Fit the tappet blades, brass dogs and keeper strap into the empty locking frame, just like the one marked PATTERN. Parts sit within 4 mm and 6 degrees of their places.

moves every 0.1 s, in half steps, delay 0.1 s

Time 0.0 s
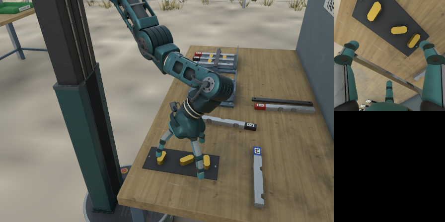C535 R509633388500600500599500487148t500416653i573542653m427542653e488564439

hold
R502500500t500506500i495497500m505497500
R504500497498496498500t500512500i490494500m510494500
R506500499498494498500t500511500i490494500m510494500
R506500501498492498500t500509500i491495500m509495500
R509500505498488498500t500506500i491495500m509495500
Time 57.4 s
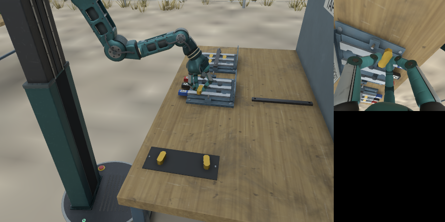C535 R528640505502599512406498535010t500472652i506503652m495503652e444591503

R514518571504484497500
R508522543504490497500
R505520520
R501512506
R500502500500500500500
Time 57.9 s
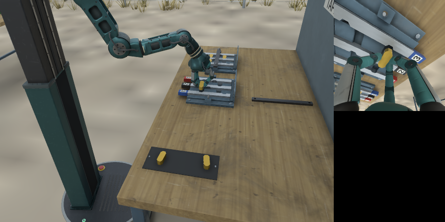C535 R531645519503599514403499524010t500472652i506503652m495503652e447590508

hold
hold
hold
R500504498
R499508496500500498500
R500510498
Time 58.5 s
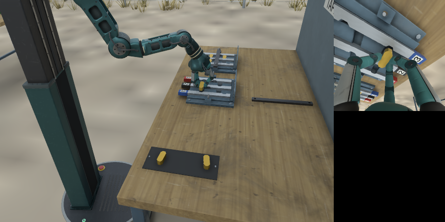C535 R531646519503599514403499524010t500472652i506503652m495503652e447590508

R500508498
R500504498
R499502496498500500500
R499504496492500503500
R500504500486500504500
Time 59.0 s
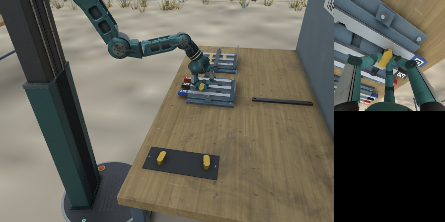C535 R531647518503599512403500524010t500472652i506503652m495503652e447590508

R500506502484500504500
R500508502486500502500
R500508500488500502500
R500508500492500501500
R500508500494500503500
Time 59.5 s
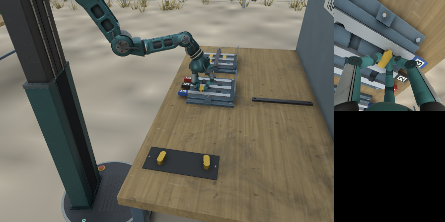C535 R532649519500600500403500524010t500472652i506503652m495503652e449589510

R500506500
hold
R500500500
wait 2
R500502500t500510496i488493492m513493492
R500504500t500501500i499500500m501500500
Rt500499500i501500500m499500500
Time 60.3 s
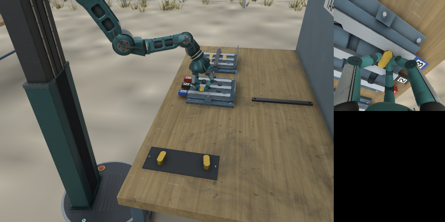C535 R532651519499600498403500524011t500472652i506503652m495503652e450588511

Rt500499500i501501500m499501500
Rt500499499i501501499m498501499
Rt500498500i502501500m498501500
Rt500498500i501501500m498501500
Rt500498500
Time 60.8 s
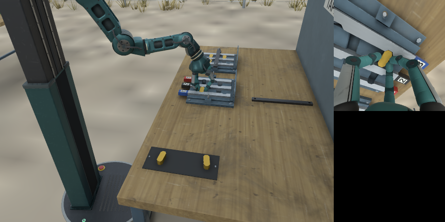C535 R532651519499600498403500524016t500469652i508505652m492504651e450588511

R500500500t500496500i503502500m497502500
R498488500t500489501i515509501m485509501
R495474497500502500500t500488501i525514500m478512501
R486472488500510500500t500494501i520512501m483510501
R472478476500522500500t500501500i509505500m491505500
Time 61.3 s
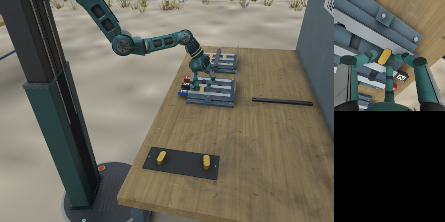C535 R531647518499600498403500525048t500458652i524514652m477514652e449588511

R451488454500538500500t500504500
R431498437500552500500t500504500
R417500425500564500500t500504500
R408500416498570500500t500504500
R405500412498572500500t500504500
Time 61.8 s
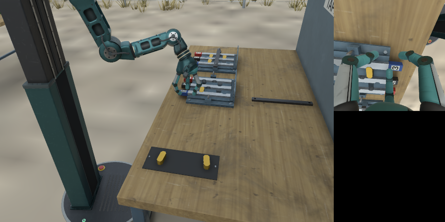C535 R514645503500600499425500566052t500463653i529517652m471517652e437593507

R403500413500574500500t500504500
R405500412498574500500
R405502414498572500500
R405502414498572500500
R405500414500574500500
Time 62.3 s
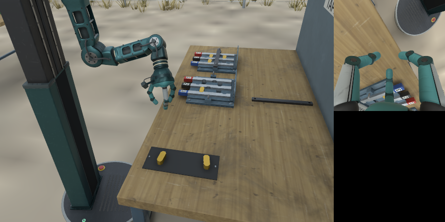C535 R487645479500600499484501599049t500468653i529517652m471517652e420596503

R405500412500574502500
R405502412498572502500
R405502412498572502500
R405500412500572500500
R405500412500574500500
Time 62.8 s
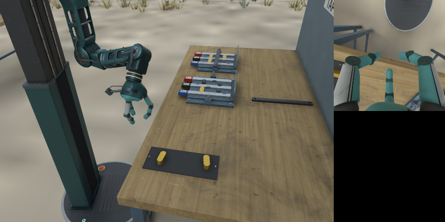C535 R461645455500600500552500586049t500468653i529517652m471517652e414597504

R405500412498574502500
R405502410498572502500
R407500410500572502500
R405500410500574502500
R405500410500572502500
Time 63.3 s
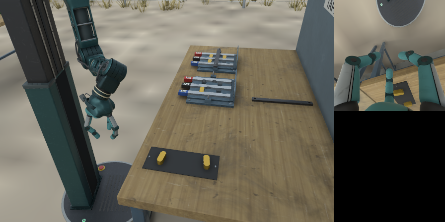C535 R435645431501600500595499532049t500468653i529517652m471517652e419596496

R405500410500572502500
R405500410500572502500
R409500414500568500500
R419498422498562500500
R433498439498552502500
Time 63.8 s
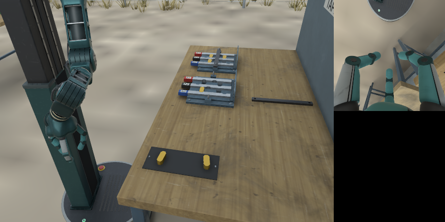C535 R409645408501600500594499467049t500468653i529517652m471517652e419590470

R452498458500536502500
R472502476500522500500
R488506489500510500500
R495504497
hold
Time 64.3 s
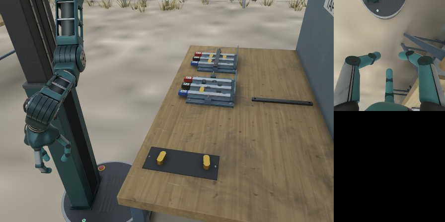C535 R400646399500600500583500444049t500468653i529517652m471517652e414581455

R500500500498500500500
hold
hold
B501500500
B507500504
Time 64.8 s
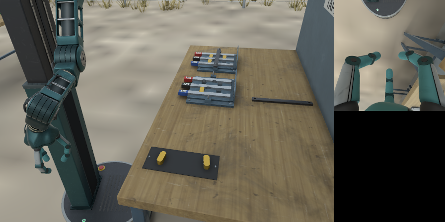C535 R400646399500600500583499444049t500468653i529517652m471517652e414581455

B518500510
B530500518
B541501524
R512500500 B551501530
B558502533
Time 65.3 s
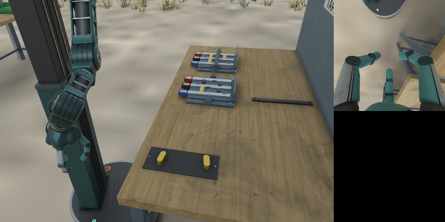C535 R421646399501600500586499449049t500468653i529517652m471517652e428581456

B561502535
B562502535
B561502533
B556502531
B549501527
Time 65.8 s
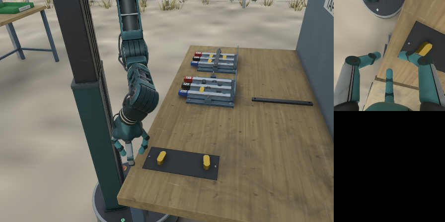C535 R469646405500600500592500461049t500468653i529517652m471517652e468581462

B540501522
B529501517
R492500499 B517501510
hold
hold
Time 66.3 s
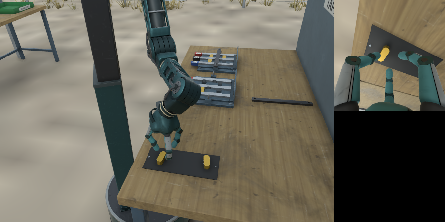C535 R493646410500600499594500467049t500468653i529517652m471517652e491581468

hold
hold
hold
hold
hold
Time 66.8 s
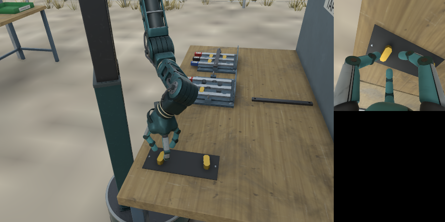C535 R491646409500600500594500467049t500468653i529517652m471517652e490581467

hold
hold
R498500498 B500500500
R498502498
R498510498
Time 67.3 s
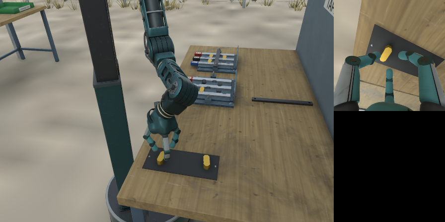C535 R491646409500600500594499467049t500468653i529517652m471517652e490581467

R498516498500502500500
hold
hold
hold
hold
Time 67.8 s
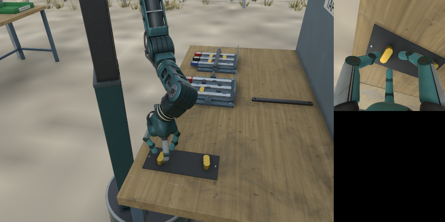C535 R490648409500600500594500466049t500468653i529517652m471517652e490581467

hold
R502506500500500502500
R502514498
R500518498
R500520500t500502500i498499500m502499500
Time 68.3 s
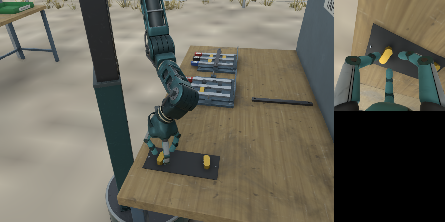C535 R491650409500600500594500466049t500468653i529517652m471517652e491580466

R500516502500502500500t500503499m503498499
R500510502t500508497i491495497m510494496
R500506500500500500500t500501500i500500501m500500501
Rt500504499i495497498m505497499
Rt500508498i491495497m509495497
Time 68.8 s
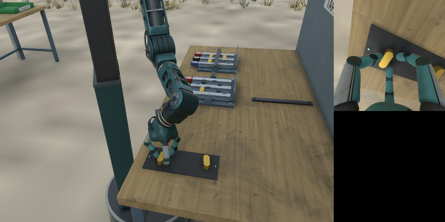C535 R491653409500600500594500466039t500472651i525514651m476514651e491579465

Rt500500501i499500501m500500501
Rt500496501i500500502m500500502
Rt500495502i501500503m495503503
Ri498499501
Ri496498500
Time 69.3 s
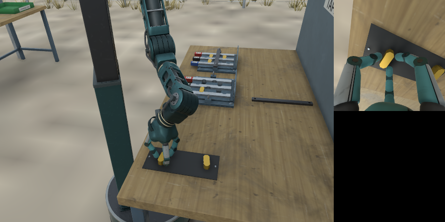C535 R491653409500600500594500466036t500471652i521512652m478513652e491579465

Ri495497500
hold
Ri496498500
Ri495497500
Ri495497500
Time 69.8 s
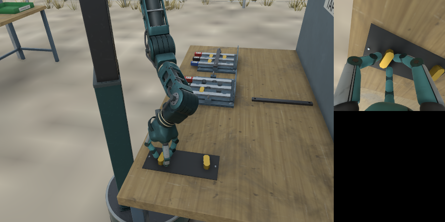C535 R491653409500600500594500466033t500470653i516509653m477513653e491579465

Rt500502499i498499499m502499499
Rt500509497i491495495m511494496
Rt500517493i483490488m520488490
Rt500519492i479488485m523487487
Rt500519492i482489487m514492492
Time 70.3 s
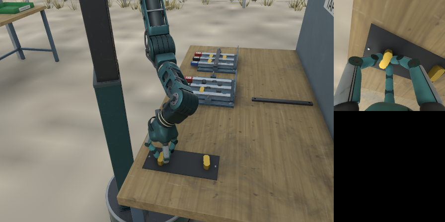C535 R491654409500600500594500466016t500474652i509505650m489506647e491579465

R500494500t500521491m506496497
R500488500t500520492i485490490m504497499
R498478500t500521491i486490489
R498472500i486489489m503497498
R500476502i486488489m503497498
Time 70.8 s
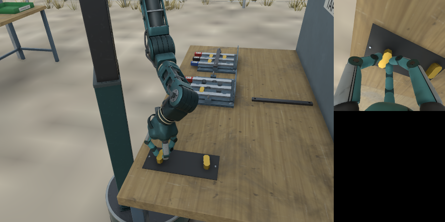C535 R490650409500600500594500466012t500473652i507504649m492505647e491580465

R500484502i487488489m503496498
Ri487487489m502496498
Ri488487489m502496498
Ri488486489m502496498
Ri488485489m501496498
R502496500t501522490i489485489m501496499
R502484502500496500500t501522490i489485489m500496499
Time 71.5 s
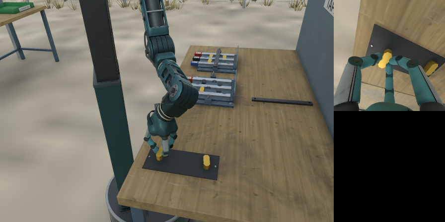C535 R491648409500600500594500466012t500473652i507504649m492505647e491581466

R506470503498490500500t501522490i489484489m500496500
R515456508494476499500t501522490i489484489m500496500
R525448519492458499500t501522490i489484489m499496500
R536462554498446500500t501522490i489483489m499496500
R545484591506440501500t501522490i489483489m498496500
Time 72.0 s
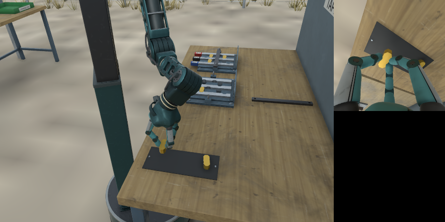C535 R494638410501600496599499484013t500473652i507504649m492505647e491585473

R548496612510436501500t501522489i490483488m498496500
R549498620512432498500t501522489i490482488m497496500
R550500612510428497500t501522489i490482488m497496500
R553500604507426495500t501522490i490482489m497496501
R554500597507426493500t501522490i490482489m496496501
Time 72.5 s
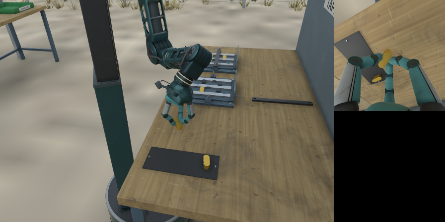C535 R507636440501600504589497545013t500474652i507504649m491505647e488595499

R554500597505424491500t501522490i490482489m496496501
R554500599505424491500t501522489i489482488m496495500
R552500598505426489500t501522489i489483488m496495500
R554500597505426489500t501522489i489483488m496495500
R554500597505426489500t501522489i489483488m496495501
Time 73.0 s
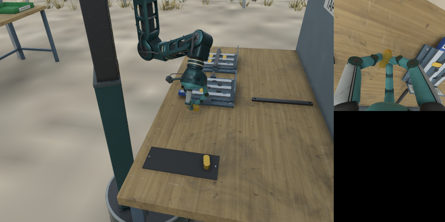C535 R521636467502600509537491592013t500474651i507504649m491505648e476597516

R556500599504424487500t501522489i489483488m496494501
R556500597504426485500t501522489i489483488m496494501
R556500599504426485500t501522490i489483489m496494501
R555500601504426485500t501522490i489483489m496494501
R556500599504426485500t501522489i489483488m496494500
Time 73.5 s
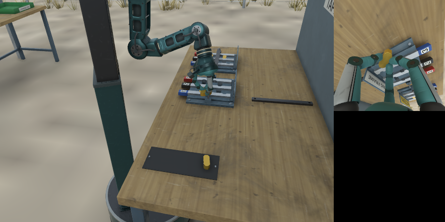C535 R536636494503599514466488593014t500474651i507504649m490506648e466596517

R556500597504426485500t501522489i489483488m496493500
R556502599504426483500t501522489i489483488m496493500
R554508596504430483500t501522489i489483488m496493500
R546524580504442487500t501522489i489483488m496493500
R537538562503456490500t501522490i489483489m496493501
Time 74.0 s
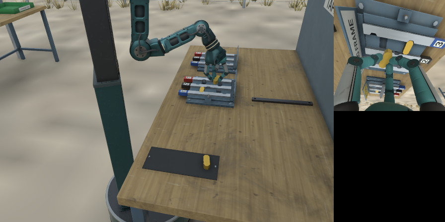C535 R550637521505598518413496549014t500474651i507504649m490506648e468596514

R523536537503474492500t501522490i489483489m496493501
R513526518503486495500t501522489i489483488m496493500
R505512507t501522490i489483489m496493500
Rt501522490i489483489m496493500
R500500500t501522490i489483489m496493500
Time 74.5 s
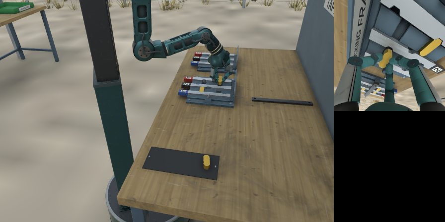C535 R555645530505598520404500527014t500474651i507504650m490506648e470596513

Rt501522490i489483489m496493500
Rt501522490i489483489m496493500
Rt501522489i489483488m496493500
Rt501522489i489483488m496493500
Rt501522490i489483489m496493500
R502500500t501522490i489483489m496493500
R502504500502500498500t501522490i489483489m496493500
R502508500t501522489i489483488m496493500
R500510500502502500500t501522489i489483488m496493500
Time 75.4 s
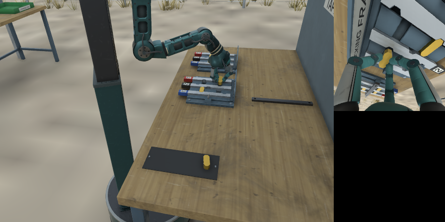C535 R556645530506598521404500527014t500474651i507504650m490506648e470596513

R500508500t501522490i489483489m496493501
R500504498t501522490i489483489m496493500
R499502496t501522490i489483489m496492500
R499502496492500501500t501522490i489483489m496492500
R500504500486500504500t501522490i489483489m495492500
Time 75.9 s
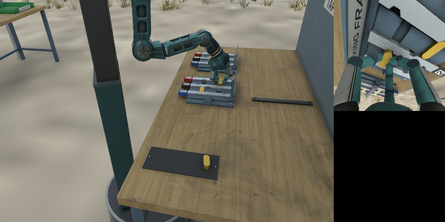C535 R556647530507597522404500528014t500474651i507504650m490506648e470596513

R500506502484500504500t501522490i489483489m495492500
R501508504486500504500t501522490i489483489m495492500
R501508504488500504500t501522490i489483489m496492500
R500506502492500501500t501522490i489483489m496492500
R500506502494500501500t501522490i489483489m496492500
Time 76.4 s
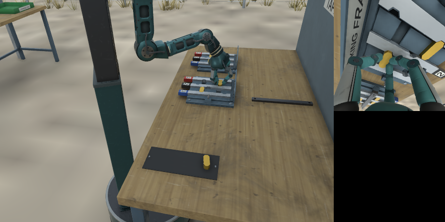C535 R556649530503600509404500528014t500474651i507504649m490506648e473596513

R500508502t501522490i489483489m496492500
R502506502t501522490i489483489m496492500
Rt501522490i489483489m496492500
Rt501522490i489483489m496492500
Rt501522490i489483489m495492500
Rt501517493i490491492m497495500
R502502500t500506498i497496498m499498500
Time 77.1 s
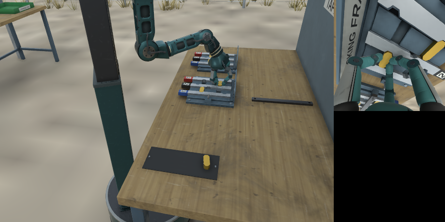C535 R556651531503600507404501528014t500474651i507504650m490506648e474597513

Rt500501500i499500500
Rt500501500
hold
Rt500502499
hold
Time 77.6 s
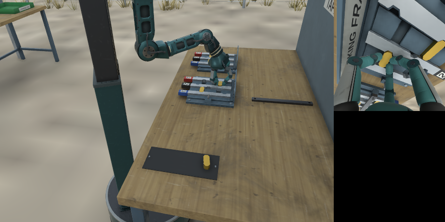C535 R556650531503600507404501528015t500472652i508504650m490506648e474597513

hold
Rt500503499
R501496496t500497499i504503499m495503500
R501484494500504502500t500490500i517510501m483510503
R501458482500516502500t500489500i524514501
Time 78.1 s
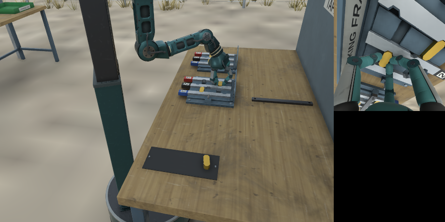C535 R556650531503600507404501528017t500471652i508505650m489506648e474597513

R503428463500530502500t500494501i520511502m488507503
R504424445499546504500t500501501i508505502
R506446428499562506500t500504500i500500501
R508472416499572506500t500505500m499501501
R510490412499574506500
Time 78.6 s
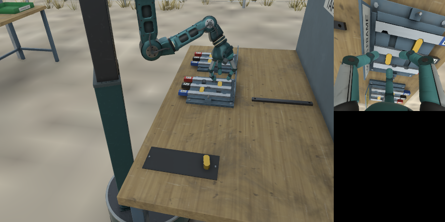C535 R557635519502600506420498559051t500464653i530517652m473516652e479597515

R510500412499576504500
R510502410497576505500
R510500410497576505500
R510500412497576505500
R510500410499576504500
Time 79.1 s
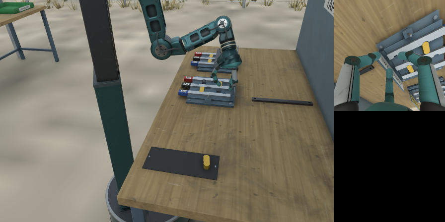C535 R559634494502600504478496598048t500467652i528516652m472516653e492596514

R510500410499574504500
R512500410496574503500
R514500409496574501500
R515506407496572499500
R519516406495568497500
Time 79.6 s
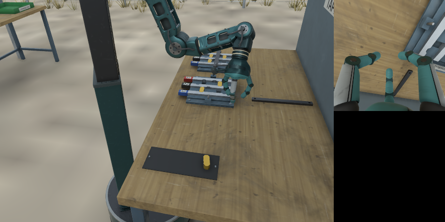C535 R563634469502600502548498587048t500467652i528516652m472516653e509590504

R513532419498562500500
R500550443501556504500
R492550469501542506500
R494534485501524504500
R497518494
